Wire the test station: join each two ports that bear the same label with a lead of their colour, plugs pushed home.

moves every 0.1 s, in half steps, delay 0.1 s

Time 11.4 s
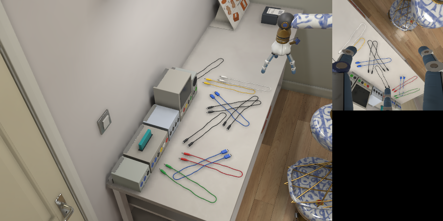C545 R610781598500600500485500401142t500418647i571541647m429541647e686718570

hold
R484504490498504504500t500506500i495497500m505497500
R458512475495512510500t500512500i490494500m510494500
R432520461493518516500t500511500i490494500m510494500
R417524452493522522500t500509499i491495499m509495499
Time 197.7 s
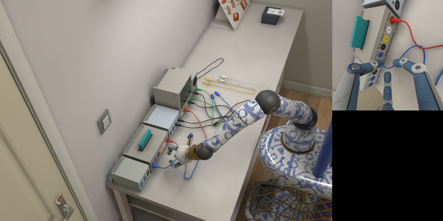C545 R476837511446570547552571453028t500478646i519511646m481511647e572744498

R537500534496536495500
R537498531497536497500
R537500531497538497500
R536500533497538497500
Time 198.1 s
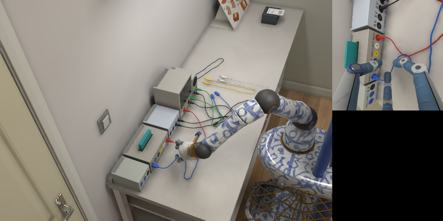C545 R484837518462573557539569439028t500478646i519511646m481511647e572744499

R535500535497536497500
R535500535496536498500
R536500533496536498500
R536500533496536498500
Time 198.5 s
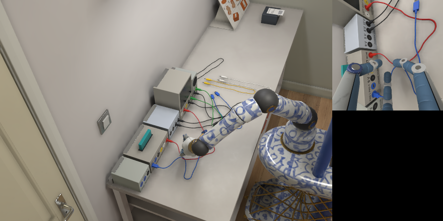C545 R493837526480575563522566429028t500478646i519511646m481511647e571744501

R535502535496538498500
R535504535496538498500
R537506534497536500500
R536508533497536500500
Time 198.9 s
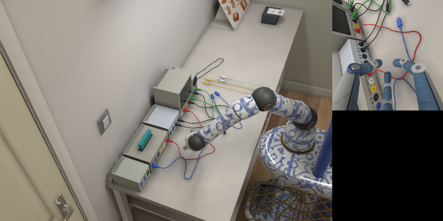C545 R501838533498577564501564423028t500478646i519511646m481511647e569744504

R534512534496536498500
R533516535496536498500
R533520532497536500500
R532522531496536501500
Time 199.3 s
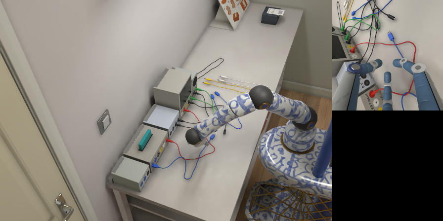C545 R509841540515579560481562424028t500478646i519511646m481511647e567745507

R532526531496536501500
R529528531496534501500
R525530529498528501500e485514510
R521530524498520501500e487514506
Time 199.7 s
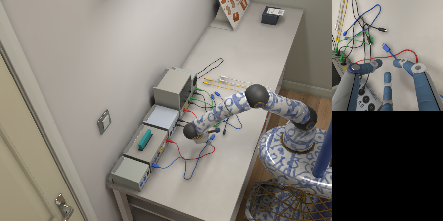C545 R517846546530580552460560430028t500478646i519511646m481511647e564747512

R512518514498510501500
hold
R501500502
R500500500
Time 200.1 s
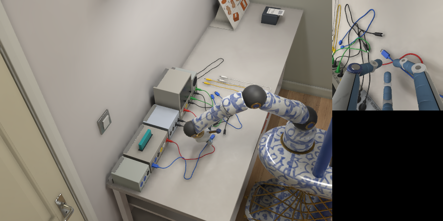C545 R520850550534581548453559434028t500478646i519511646m481511647e562749512

R501502502502500499500
R510512512506502495500
R517524523511502491500
R518530527512502490500
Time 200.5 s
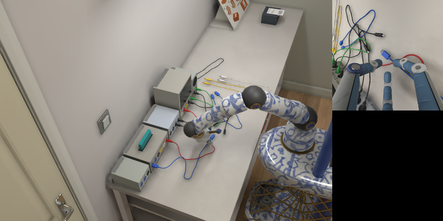C545 R521852551535579550454561435028t500478646i519511646m481511647e561750512

R518530524512502492500
R513526518509502495500
R509520513
R509516513
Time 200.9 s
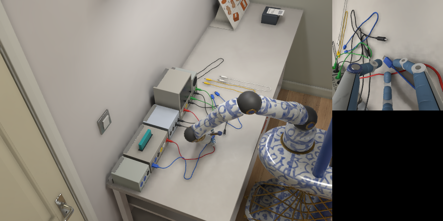C545 R524858556541573555457568441028t500478646i519511646m481511647e557756511

R510510512
R506504508
hold
Rm499502501
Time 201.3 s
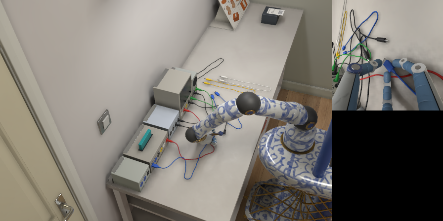C545 R526860558541573555457569441027t500478646i519510646m482510646e557757511

Ri501502501m498503501
R501502502t500503500i499501501m501501501
Rt500508500i494497501m503499501
R503504503t500510500i492496501
Rt500505500i496498500m504498500
Rm501501500
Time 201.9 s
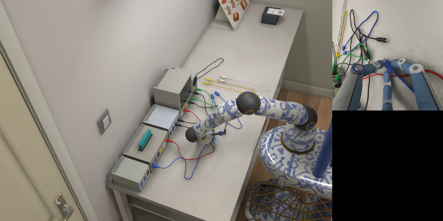C545 R526860558541573555457569441018t500485647i515508647m484508647e557757512

Rt500503498i494498497m506498498
Rt500507497i489495495m511496496
R500498500t500509496i485493493m514494494
R500494500i486494493m514495493
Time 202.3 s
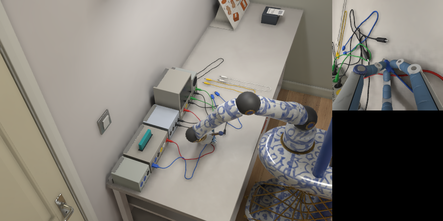C545 R526860559541573555457569442012t500489645i514506646m485506646e557757512

R500486500t500504498
R500480500
R500470500
R500464500
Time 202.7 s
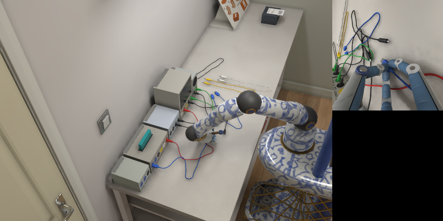C545 R526858559541573555457569441007t500495643i513503646m485504646e558755512

R500476500
hold
hold
hold
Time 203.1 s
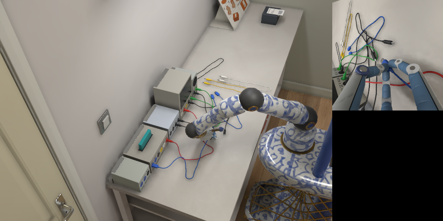C545 R526853559541573555457569441007t500495643i513503646m485504646e560752512

R500490500
R499480498
R494474492500496500500
R486470483502492499500
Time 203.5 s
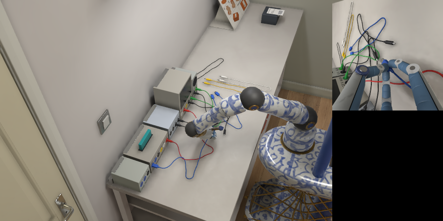C545 R526850558541573555457569441007t500495643i513503646m485504646e560751512

R474464470502482499500
R465460459500472500500
R460462450500466500500
R455464444502462499500
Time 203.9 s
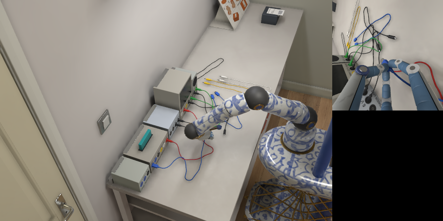C545 R519842551532572561467569435007t500495643i513503646m485504646e564748509

R451470442502462499500
R449476441501462502500
R449484441501462502500
R449488441500462500500
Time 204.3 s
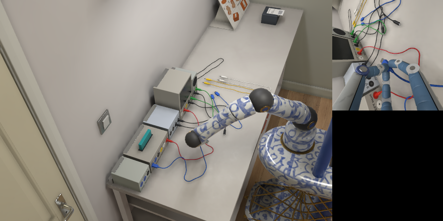C545 R508836539513572568487570429007t500495643i513503646m485504646e567746504

R448492439500462500500
R448494439501462502500e505508472
R448496439501462502500e505510472
R448500439500462500500
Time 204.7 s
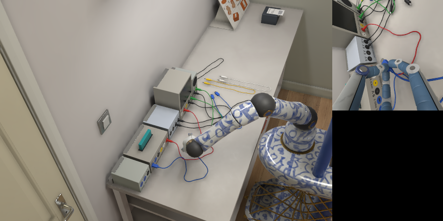C545 R496835526493571570508570429007t500495643i513503646m485504646e568748499

R448500442500462500500
R448502439501462502500
R448504439500462503500
R448506442500462503500
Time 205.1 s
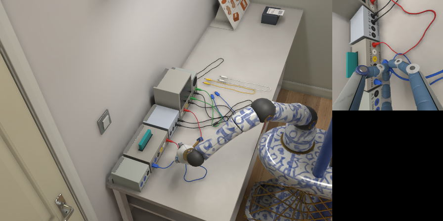C545 R484835512474571566527571435007t500495643i513503646m485504646e568751495

R448508442500462500500
R449512441500462500500
R449518443500462503500
R450522445500460503500
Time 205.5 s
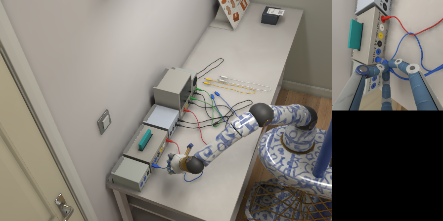C545 R472837499457571556544571445007t500495643i513503646m485504646e566755492

R447528448498460501500
R447534456498462501500
R446540470498464501500
R449542486500468503500
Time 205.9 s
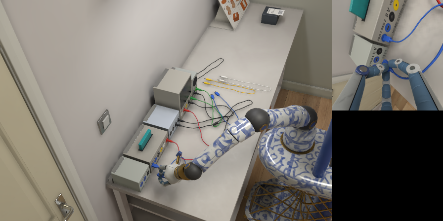C545 R460844488443570542558571460007t500495643i513503646m485504646e562761491

R459538501500476503500
R471528509498486501500
R485516507
hold
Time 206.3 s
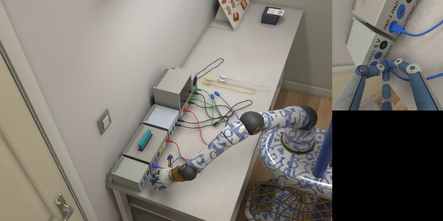C545 R452851488437570533563571469007t500495643i513503646m485504646e558767493

hold
hold
hold
hold
R494500505499500498500
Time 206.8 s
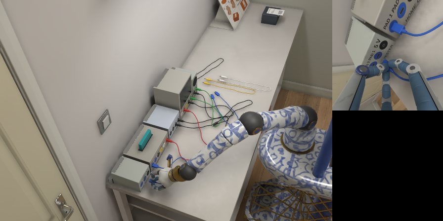C545 R451851488436570533562571468007t500495643i513503646m485504646e557767493

R487500509497500497500
R487500509497500497500
R490498506
R490498503499500498500
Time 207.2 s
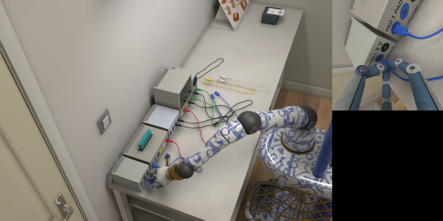C545 R449851489438572532564570467007t500495643i513503646m485504646e556769495

R490500503i486498493
R490500506
R491498505
Rt500501500i486497493
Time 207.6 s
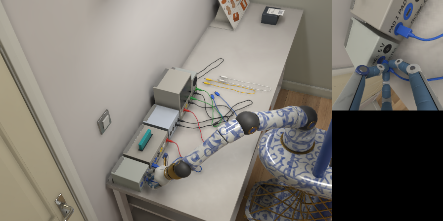C545 R447851490438572531564569467006t500495642i513503646m485504646e554770497

R495502504
hold
hold
R497502503506500500500t500502499i484494492m516495492
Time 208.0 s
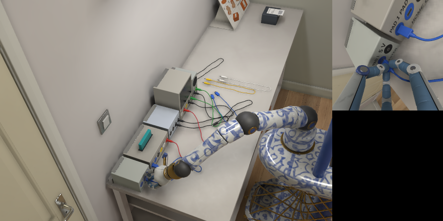C545 R447851490438572531564569467006t500496642i513504646m485505646e554771497

R495502504508500501500t500505497i479492488m520492489
R494502505498500504500i479491487m521492488
R494502508489500509500
R492502506501500504500t500505497i479491487
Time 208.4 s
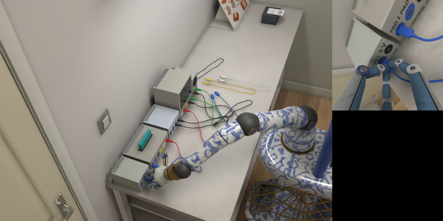C545 R447851490437571531563571467005t500496642i513504646m486505645e554771496

R490502503515500495500
R491502505504500499500
R491502508488500508500t500504498
R491502508497500503500
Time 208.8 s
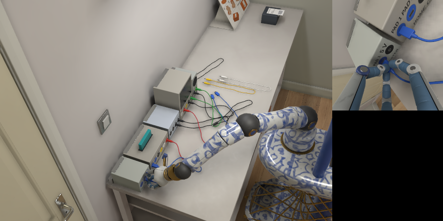C545 R446851490436570532562572468005t500497641i513504645m486505645e554772496

R490502506512500495500
R490504506504500499500
R489502509490500506500
R488504510494500502500t500503499
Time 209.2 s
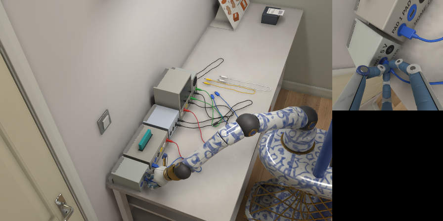C545 R446851490436570532562572469005t500497641i513504645m486505645e554772496

R487504509506502498500
R488506508507502496500t500502499
R488504508504500499500
Rt500501500
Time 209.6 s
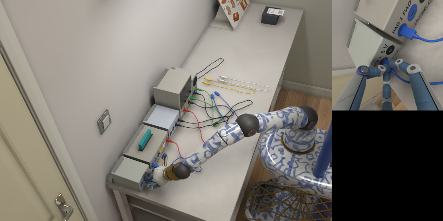C545 R446851490437570534563572469004t500498641i513504646m486505645e554773496

Ri478491487m521491488
R489506509498500501500
R489506509494500502500
R489506509493500504500
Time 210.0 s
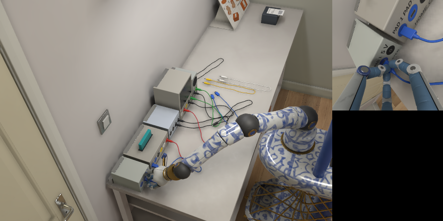C545 R445851490436570533562572469004t500499641i513504646m486505645e554773496

R488504508504500499500
R487504506516500494500t500503498i479491488m520491488
R487506509504500499500
R489504512490500506500
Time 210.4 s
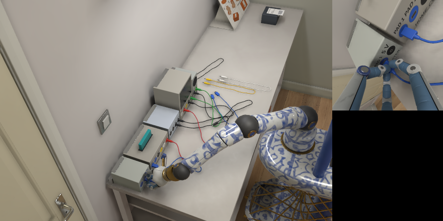C545 R445851490437569535563572471004t500499640i513504646m486505645e553774496

R489504512494500502500
R488504508509500495500
R488504508507500496500t500501500
R489504509498500501500
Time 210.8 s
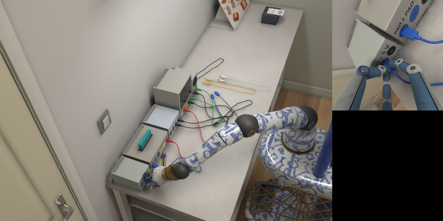C545 R445851490437570535564571471003t500500639i513504646m486505645e553774496

hold
Rm521492488
hold
hold
R495502507i489495495m511496495
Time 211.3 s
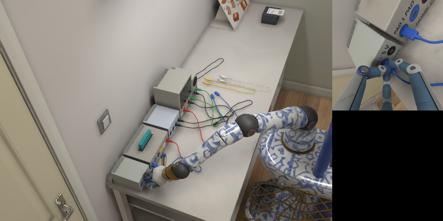C545 R445851491437570533563571470003t500500639i513504646m486505645e553773496

R500500503i499500500m500499500
Rt500499500i500501500m499500500
R498502501503500503500t500498500i501501500m499501500
R504504499505500512500t500497500i501501499m499501499
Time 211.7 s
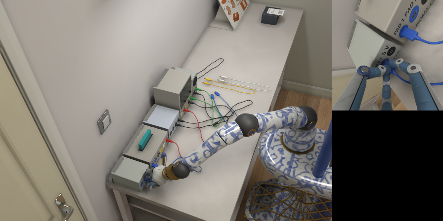C545 R445851491437570534563572470006t500499640i515505647m484505646e554773496

R512506495508500519500t500497500i502501499m499502499
R513508494511500525500t500487503i506505500m494506500
R512508495513498528500t500485505i505506500m494506501
R512506495515498530500t500486505i503505501m496504501
